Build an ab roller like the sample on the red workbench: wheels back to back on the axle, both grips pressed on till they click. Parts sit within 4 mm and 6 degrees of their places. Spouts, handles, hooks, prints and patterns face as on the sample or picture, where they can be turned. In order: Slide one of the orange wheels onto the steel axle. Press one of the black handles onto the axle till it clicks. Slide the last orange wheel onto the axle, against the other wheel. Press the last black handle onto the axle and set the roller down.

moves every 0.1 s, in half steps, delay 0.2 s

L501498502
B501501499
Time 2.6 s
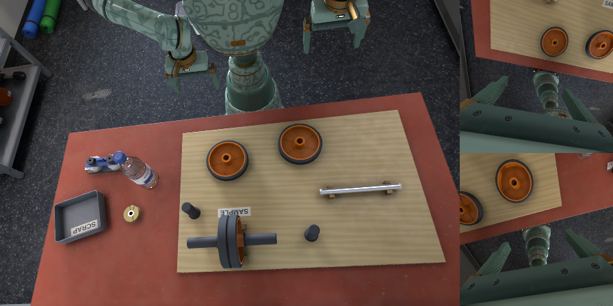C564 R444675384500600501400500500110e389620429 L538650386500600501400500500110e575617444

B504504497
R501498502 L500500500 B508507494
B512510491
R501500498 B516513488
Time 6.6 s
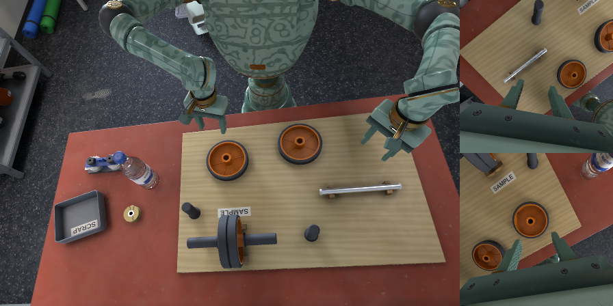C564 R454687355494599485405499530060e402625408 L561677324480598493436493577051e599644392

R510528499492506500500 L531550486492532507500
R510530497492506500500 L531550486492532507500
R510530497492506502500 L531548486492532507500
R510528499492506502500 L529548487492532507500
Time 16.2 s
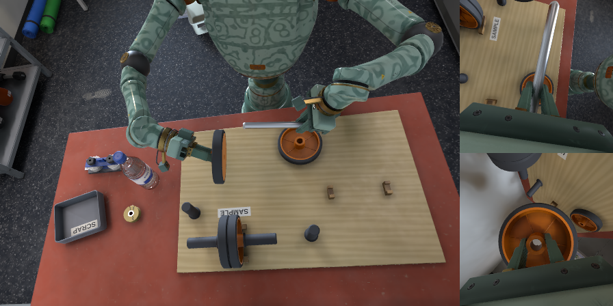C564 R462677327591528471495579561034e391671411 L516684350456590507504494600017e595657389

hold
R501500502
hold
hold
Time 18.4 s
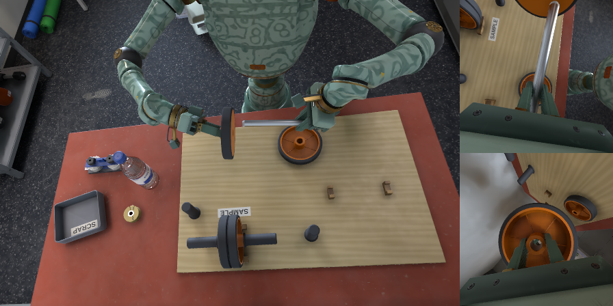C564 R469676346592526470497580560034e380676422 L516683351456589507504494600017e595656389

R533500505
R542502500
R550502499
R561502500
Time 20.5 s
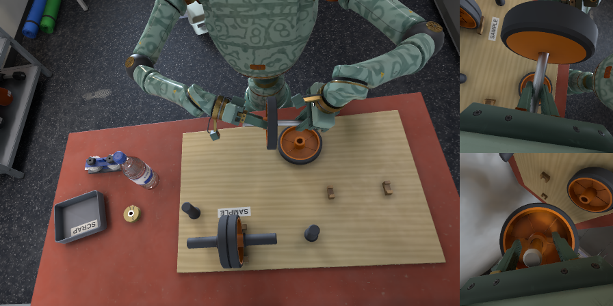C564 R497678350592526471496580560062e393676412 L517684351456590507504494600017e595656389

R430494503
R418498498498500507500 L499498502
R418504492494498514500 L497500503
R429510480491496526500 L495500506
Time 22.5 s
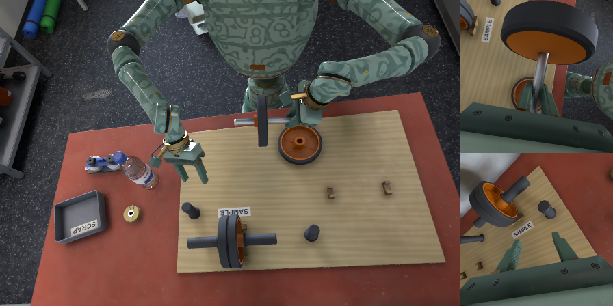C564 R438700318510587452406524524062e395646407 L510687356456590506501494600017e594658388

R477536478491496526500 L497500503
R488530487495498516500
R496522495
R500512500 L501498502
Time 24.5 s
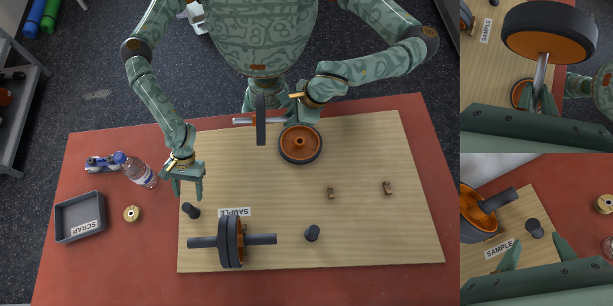C564 R430712309489583445402501520062e404651402 L509687357456590506502494600017e593658388

R494548468
R495534478
R498518488
R499506496
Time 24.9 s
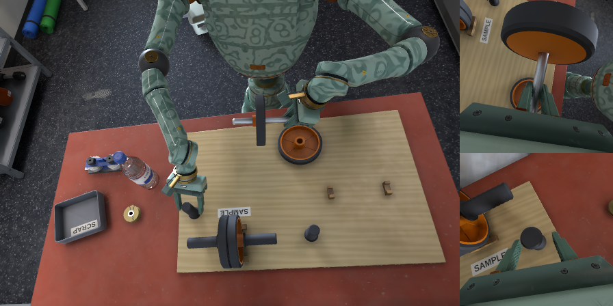C564 R429723301488582445402500520062e415661399 L509688357456590506502494600017e593658388

hold
hold
hold
R500498500500500500460
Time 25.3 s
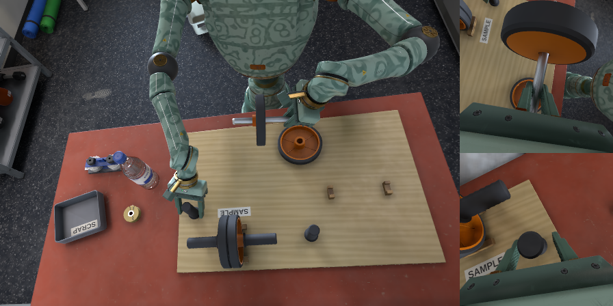C564 R428725299488582444402500520062e419663399 L509687357456590506502494600017e593658388

R500498500500500500460
R501498502500500500460
R501498502500500500470
hold
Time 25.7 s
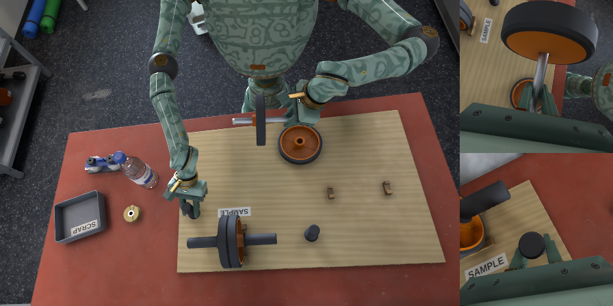C564 R428725299488582444402500520030e420664399 L509687357456590506502494600017e593658388

hold
R501494502
R501484502
R499470504501502498500
R500454508503502495500 L499498502
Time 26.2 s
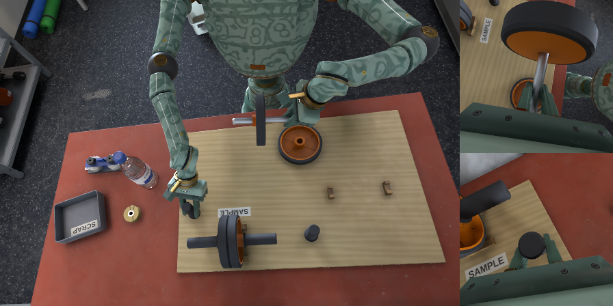C564 R428725299488582444402500520030e419663399 L509687357456590506502494600017e593658388

R503446516505504488500 L497500503500498500500
R504448528510506478500 L493500504498498501500
R506456540515508468500 L491500505496498501500
R506464548517512459500 L489500505496496499500
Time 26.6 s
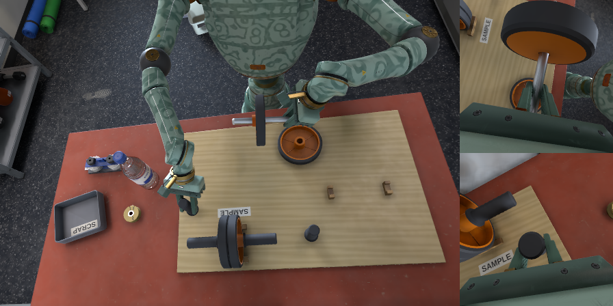C564 R429716301491584446403504522030e414657399 L509688357456590506501493600017e593658388

R508468554520514454500 L489500505
R509466556521512454500 L487500506498496501500
R511466555521512454500 L487500506496496501500
R511468555521514454500 L487500506496496501500
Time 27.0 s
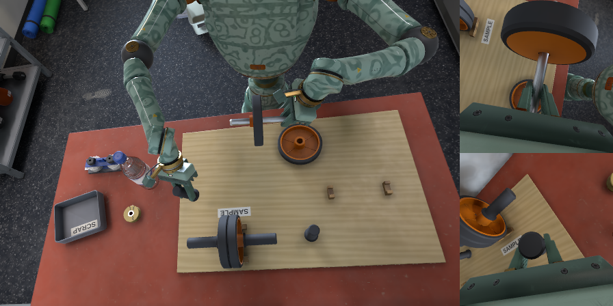C564 R430708311511589456409527532030e402652403 L506688358457590503499496600017e592659387

R509470558521514454500 L485502507496496499500
R508470560521512454500 L484502509494496500500
R508472560520512454500 L482502510494494500500
R507472558520514454500 L480502508494494500500
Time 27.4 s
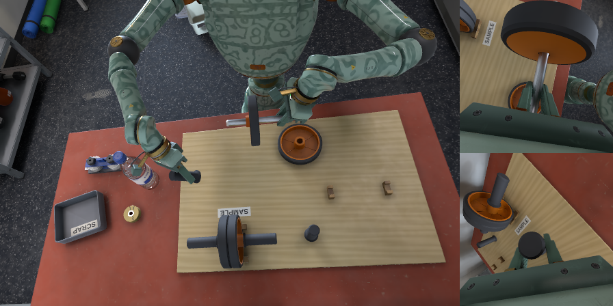C564 R433701323538586467427550546030e390653410 L503689359457590499495499600017e591659387

R507474558521514454500 L480502508494494500500
R505474559521512454500 L480502508494494500500
R507474558520512454500 L480502508492494500500
R511476555518512457500 L480502508492494500500
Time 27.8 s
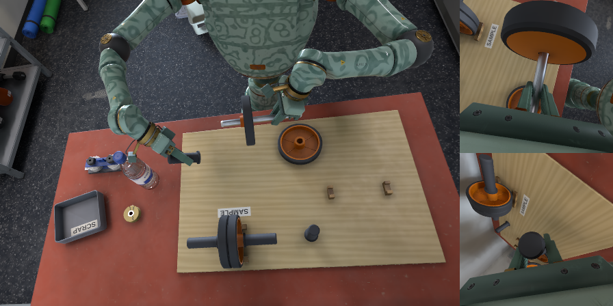C564 R435695335562574473452563561030e379658419 L499690360457590493491504599017e589659386

R515478548516510464500 L484500509494494502500
R520484538511508474500 L489500505496496501500
R524490524507504483500 L494500502
R522494512504502493500 L499500502500498500500
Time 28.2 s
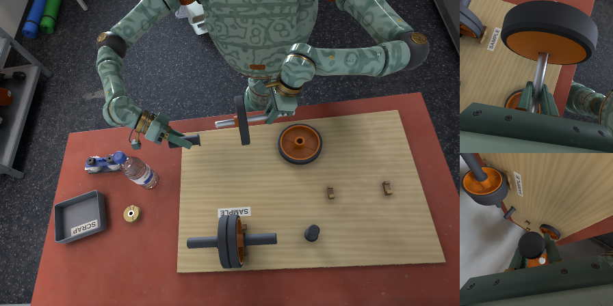C564 R437689347580555475478565573030e371664429 L495690362458590486486509599017e587659384

R514498506
hold
hold
hold
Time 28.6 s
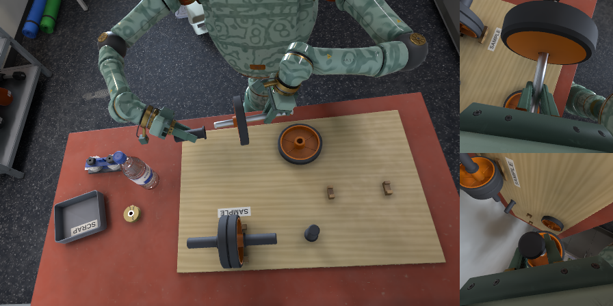C564 R442688350583550475484564575030e370666431 L494691362458590485484510598017e586659384

L500498500
hold
hold
hold
R506494506499500498500
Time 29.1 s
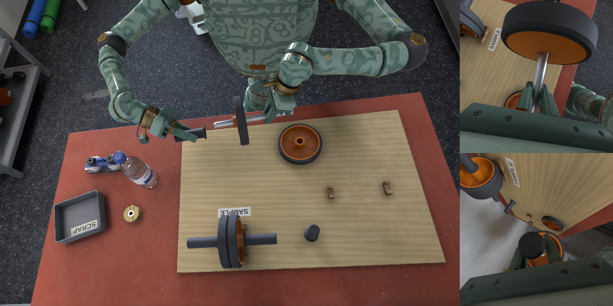C564 R442688350583550475484564575030e370666431 L494691362458590485484510598017e586659384

R514490510
R521488514500498500500
R528488517
R529492514
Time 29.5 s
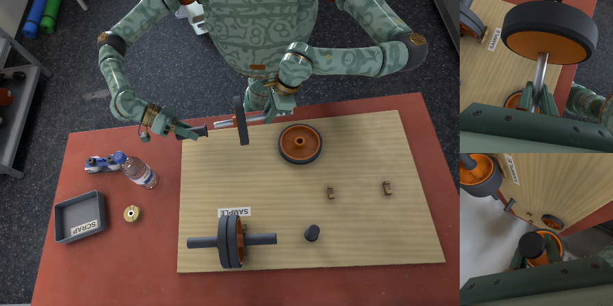C564 R443687352584549475485564575030e370666431 L494691362458590485484510598017e586659384

R530496510
R536500508499500498500
R545502509
R553502511
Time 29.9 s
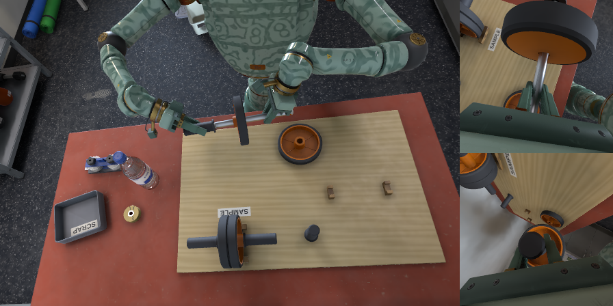C564 R450686354584549476484564575030e370666431 L494691362458590485484510598017e586659384

R560502511
R560502511 L498498501
R556502512 L496498501
R547502511e515494481 L490498501
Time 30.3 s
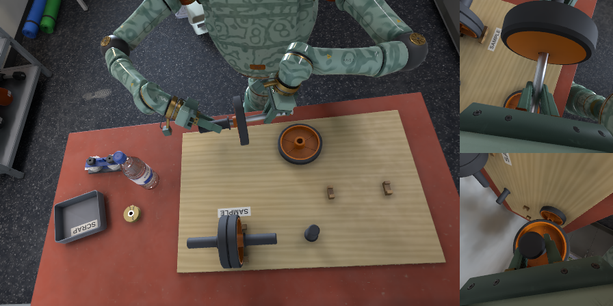C564 R462687356584549476484564575030e373667427 L494691362458590485484510598017e586659384

R536500508 L485496498
R530500508 L481496500
R532500509 L477498501
hold
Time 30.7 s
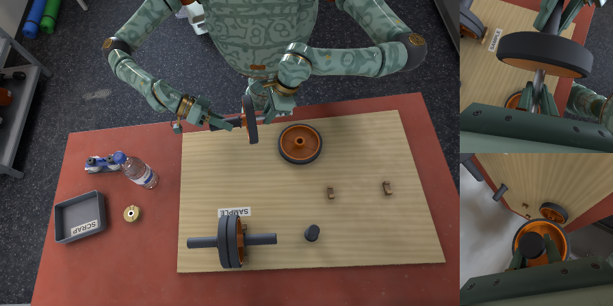C564 R468687357584549475485564575030e375667424 L494690362459590485485510598017e585659384

R535502510
L478500503
hold
R532502509 L478500503
R525502507 L485500505
R519502507 L491500505
R509500503 L499502504
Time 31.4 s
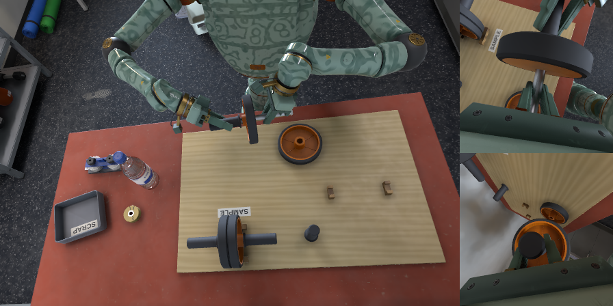C564 R468687357584549475485564575030e375667424 L494690362459590485485510598017e585658384

R502500501 L504502505
R498500501 L505500503
hold
R496498499
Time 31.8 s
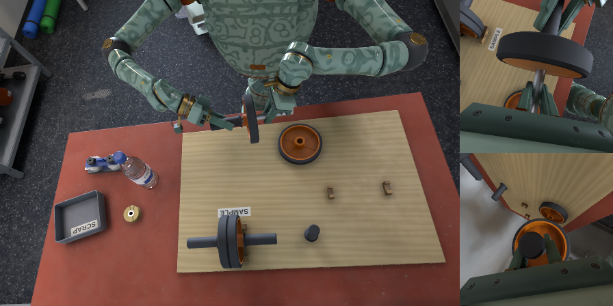C564 R469687357584549476484564575030e375667424 L494691362459590485484510598017e586658384

hold
L501498502
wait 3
L502500501500500500540
L502500501500500500540
L501498502500500500540
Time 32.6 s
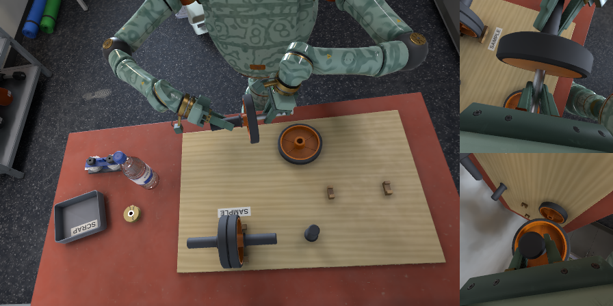C564 R469687357584549476484564575030e375667424 L494691362459590485484510598017e586658384

L501498502
hold
L505492503
L510482505
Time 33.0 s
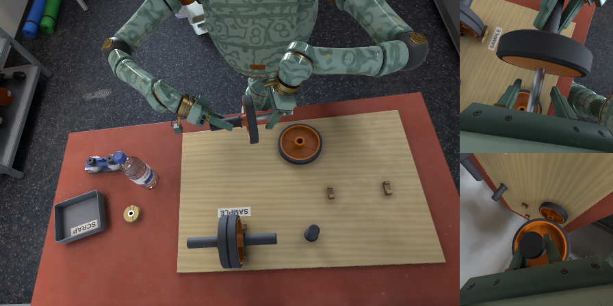C564 R469687357584549476484564575030e375667424 L494691362459590485484510598059e586658384

R499498502501500498500 L519470507500498500500
R495500504503502497500 L530462508500494500500
R488506508506508494500 L540468509502484501500
R479510513510512491500 L550480508504474501500
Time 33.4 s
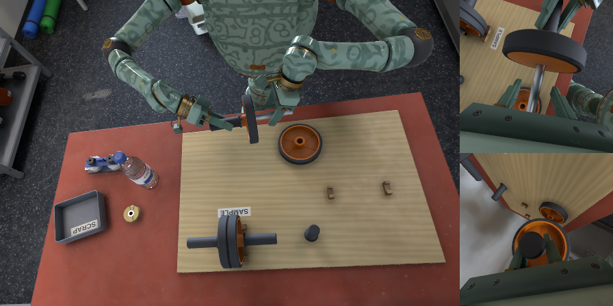C564 R468687357584549476485564576030e375667424 L497686363459590484483510598059e588656385

R474514516513514488500 L558500505506464500500
R469516516515516487500 L561518502508458500500
R469516516515516487500 L559536501508456500500
R471514515513514488500 L554552498508456498500
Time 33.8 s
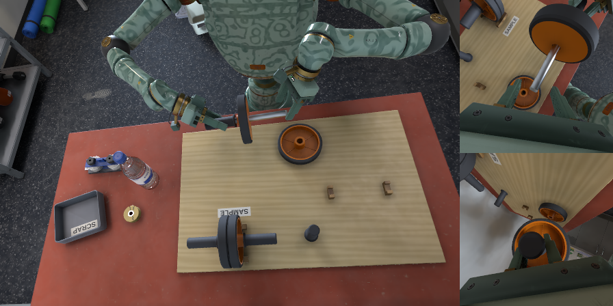C564 R464690360585545472497558581030e372669429 L509684364463590478462506592059e597652390

R477512513511512488500 L546566499508458498500
R478510511510512491500 L542574500506460500500
R483508507508510493500 L534572500504468501500
R490506507506506494500 L525566501504476499500
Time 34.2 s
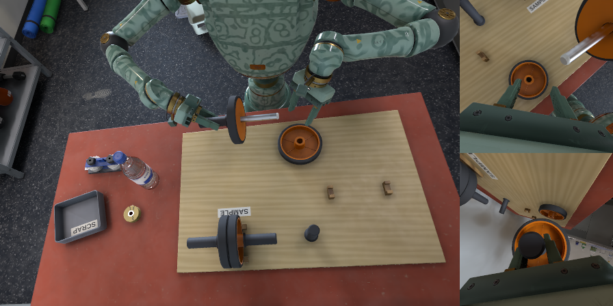C564 R458693363585540466511550586030e367672437 L520696364471592473434502575059e604655396

R493502504 L517550501502486499500
R495500504501502498500 L506534500502494499500
R499500502 L502516501500498500500
hold
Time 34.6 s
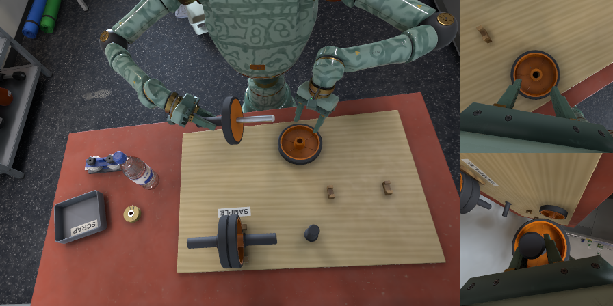C564 R455694364585539464516546587030e366673441 L525709364476593471423500564059e608660400

hold
hold
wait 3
L497512497
L491526490
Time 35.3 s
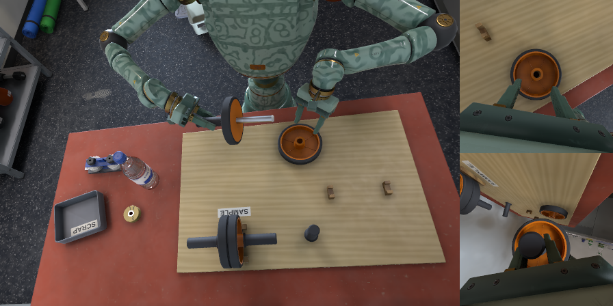C564 R455695364585539464516546587030e366673441 L525710364476593471423500563059e608661400

L487546483
R500498500 L483562480
L482564481499498498500
L484556482
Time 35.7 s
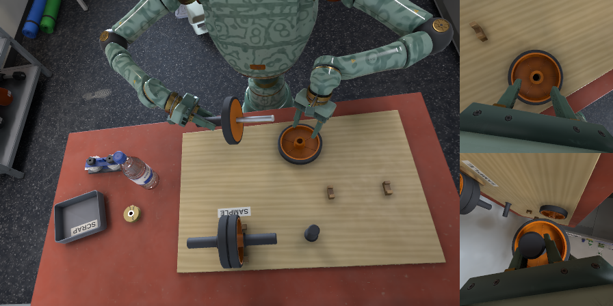C564 R455695364585539464516546587030e366673441 L523716361476593471423500563059e606665399

L490538488500500500500
L494520495
L499506498
hold
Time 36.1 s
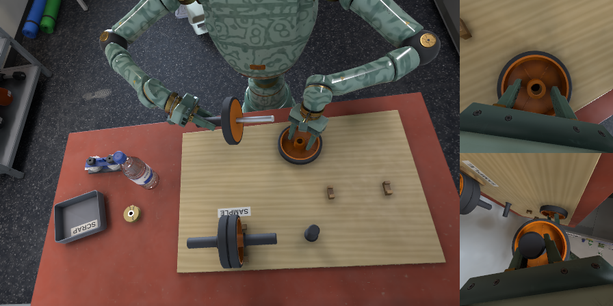C564 R455695364585539464516546587030e366673441 L520728358477593471422500563059e601671396

L500500500
hold
L501498502500500500460
L501498502500500500460
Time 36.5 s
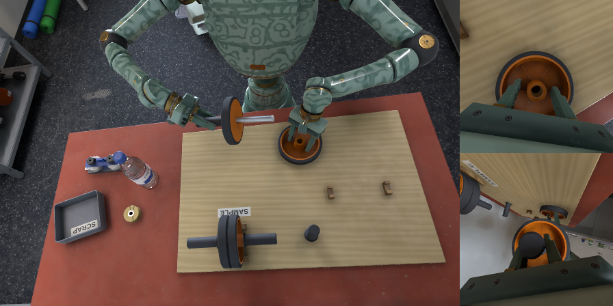C564 R455695364585539464516546587030e366673441 L520729357477593471422500563059e601672396

L500498500500500500462
hold
hold
L501488502
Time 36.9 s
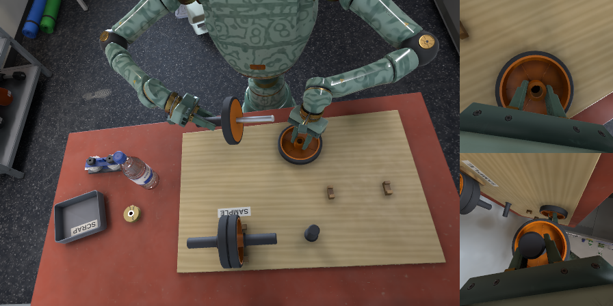C564 R455695364585539464516546587030e366673441 L520729357477593471422500563034e601672396

L501474502
L498456499503496503500
R500496500 L496444493507494508500
R498496499 L493440483513488515500
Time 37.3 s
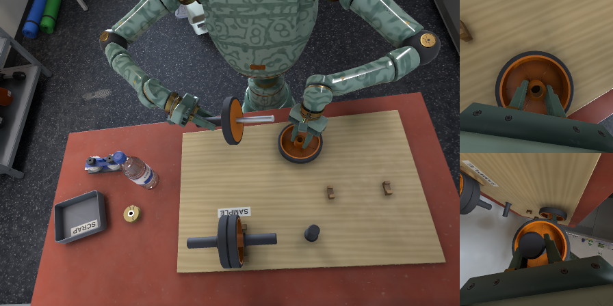C564 R455695364585539464516546587030e366673441 L520726357477593471422500563034e601670396

R498494499500502500500 L490442474522482523500
R497494497 L486448467526478530500
R497492497499502498500 L483452463529476533500
R497492497499504498500 L484454461529474535500
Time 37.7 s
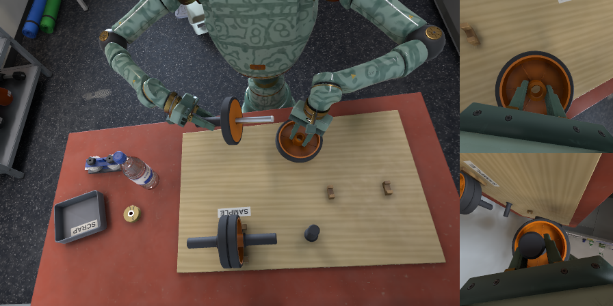C564 R455694363584539463517546587030e365672441 L518713353467592480417481553034e601665395

R495492497 L483454459529474535500
R495492497498502501500 L483454459529474535500
R494492495498502501500 L484454461531474534500
R494490495500504500500 L484452461531472534500
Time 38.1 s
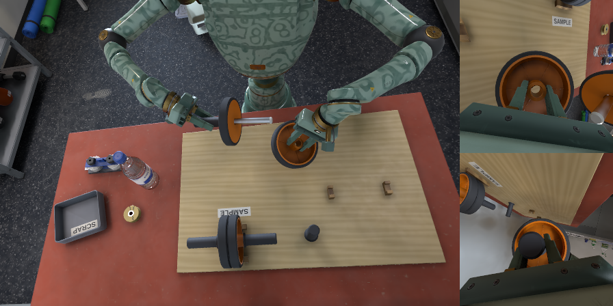C564 R454693362584539462519546587030e365672441 L514703344447584493418450528034e600664393

R494488495499504498500 L486452460529472535500
R494488495499504498500 L488452462530472537500
R494488494500504500500 L488452462532472536500
R493488492500506500500 L488452460532474536500
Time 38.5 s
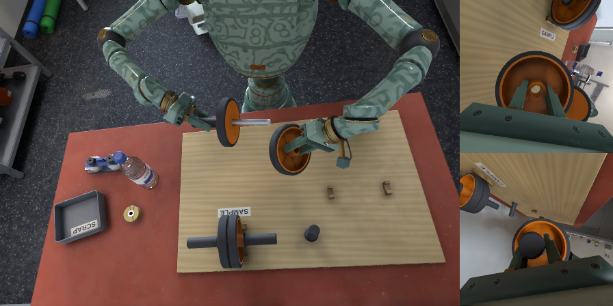C564 R453691361583538459521546586030e365671442 L510693335427569498431427497034e597664391

R491486492498506501500 L490452459532474536500
R492486494498504501500 L489454464531474534500
R494488495500504500500 L486456469528474531500
R495490497 L480466483520480525500e492522500
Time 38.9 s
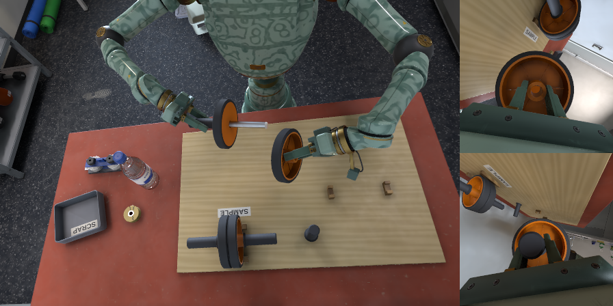C564 R451688359581539456524547585030e364669442 L508683326412547497457417465034e593666389

R495492497 L478478496514486519500
R498494499 L479492506507492510500
R501496502499502498500 L484498509503498503500
R501498502 L492500507
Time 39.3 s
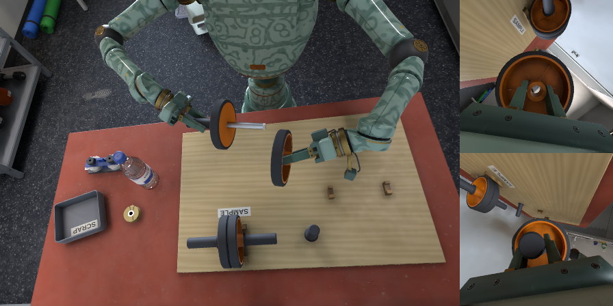C564 R450687358580539455525546585030e364668442 L503677323406533490476418448034e592670389

L497498505
hold
hold
hold
hold
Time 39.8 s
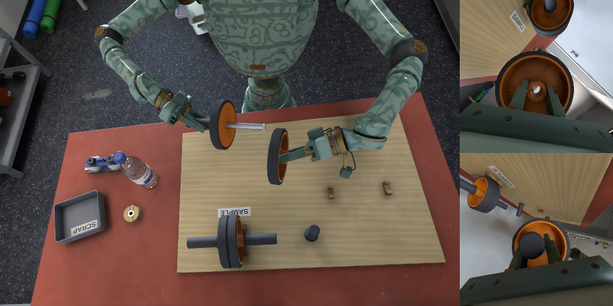C564 R450687358580539454526546585030e364668442 L502677324406533491477418447034e592670389

hold
L500500515
L501502529
L501502552
L501504571
L499504578499502498500
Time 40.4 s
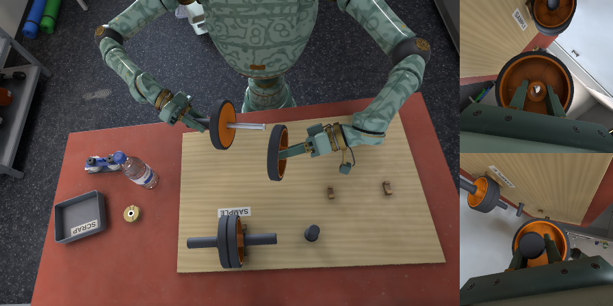C564 R450687358580539454526546585030e364668442 L502677328406533490477418447034e594670391

L495506573
L490504555
L483504534
L476504518
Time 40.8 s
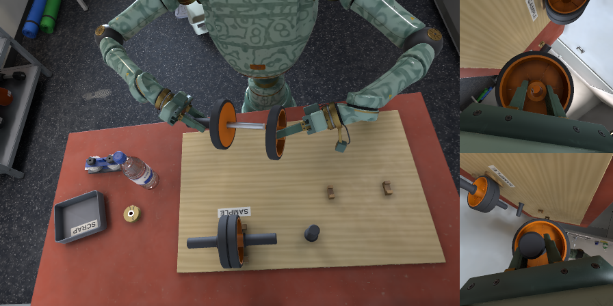C564 R450687358580539454526546585030e364668442 L501678343406534490476418447034e603671398

L468504512
L457504511
L447504512
L441506514
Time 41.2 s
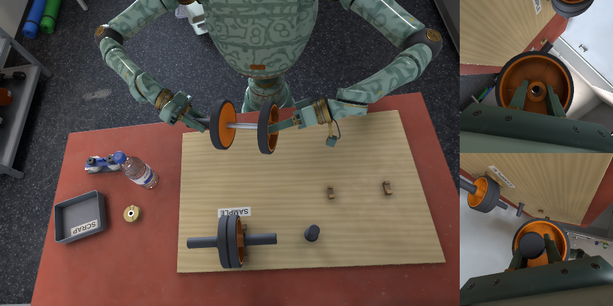C564 R450687358580539454526546585030e364668442 L495680347406534491476418447034e603671398

L438508515
L440508514
L446506514
L459504510e476492482
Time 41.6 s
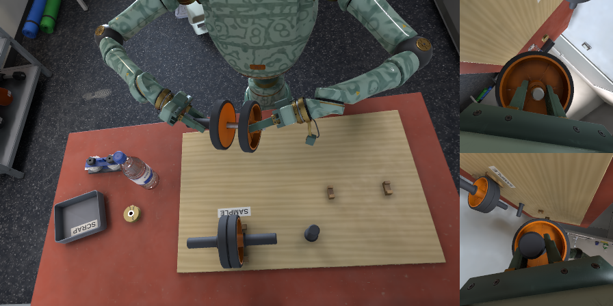C564 R450687358580539454526546585030e364668442 L482681350406534491476418447034e596672393

L475502508
L489500505
hold
hold
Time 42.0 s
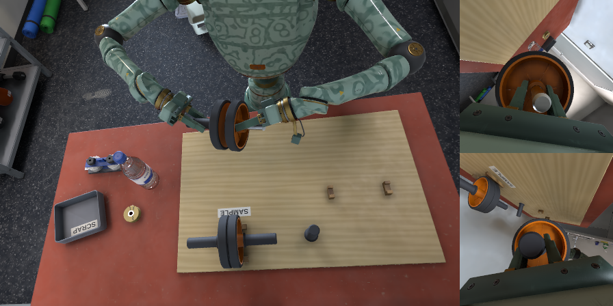C564 R450687358580539454526546585030e364668442 L474682352406534491476418447034e591671389

hold
L500500500500500500529
hold
hold
hold
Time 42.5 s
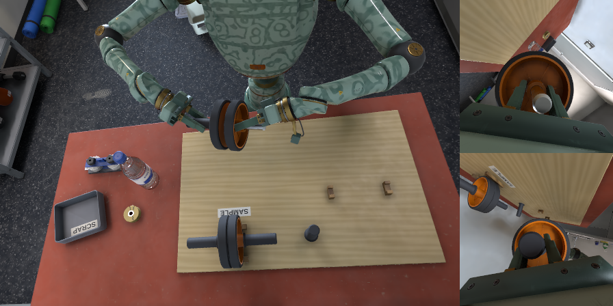C564 R450687358580539454526546585030e364668442 L474682352406534491476418447055e590671389

L506498500
L516496499
L536494493
L557490489
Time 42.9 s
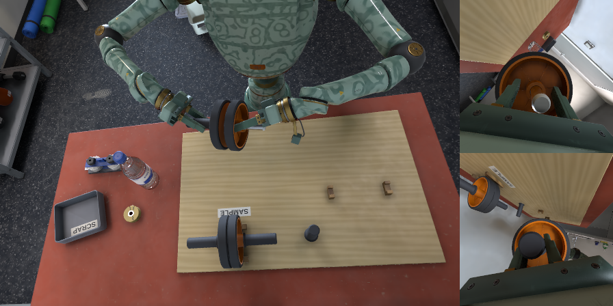C564 R450687358580539454526546585030e364668442 L475682352406534491476418447063e591671389

L570490483499500498500
R502498501 L577494477496502493500
R502498499 L570500468492502486500
R504498499 L554508458487502477500
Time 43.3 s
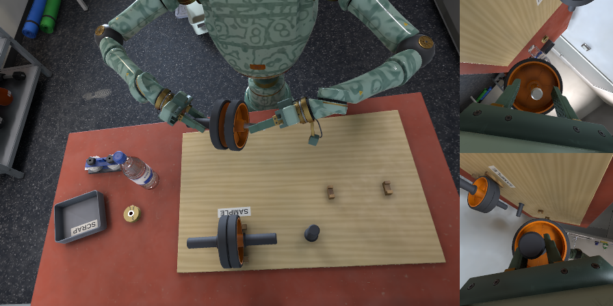C564 R450687358580539454526546585030e364668442 L488681349407535491475418448063e597671393

R504498499 L542516452479504467500
R504500499 L532522446476504461500
R503500497499498498500 L529524443475504458500
R503500497 L528526441474504456500
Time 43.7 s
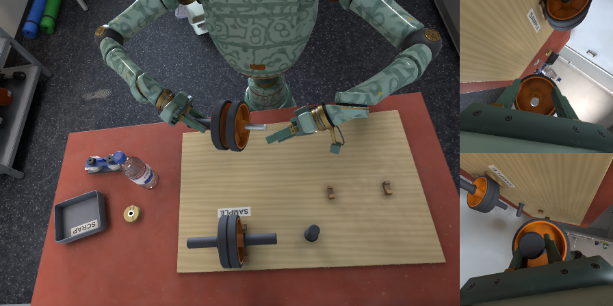C564 R450687357580539454526546585030e364668441 L499683339415551488458419459063e600667394

R504498499 L528524441474504456500
R504498499 L529524443474504456500
R504498499 L531524443474504456500
R504500499 L530526441473504458500
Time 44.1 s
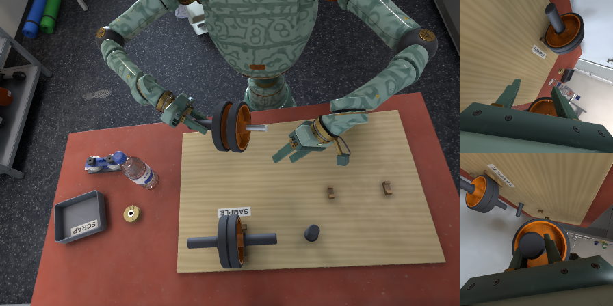C564 R451687357580539455525546585030e365669440 L505689326434572478432431477063e593661388

R504500499 L530526441473504458500
R504498499 L532528440475502458500
R504498499 L532526440475502458500
L532528440472504456500
